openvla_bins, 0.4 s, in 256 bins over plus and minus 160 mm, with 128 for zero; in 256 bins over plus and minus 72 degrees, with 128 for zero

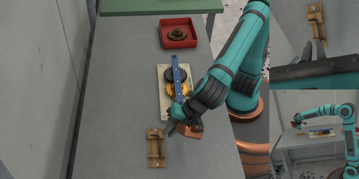R 116 151 1048, -51 63 59, 86 35 37, 13. Camera 971, -4 -68 -73

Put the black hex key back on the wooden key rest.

128 127 127 128 128 128 31
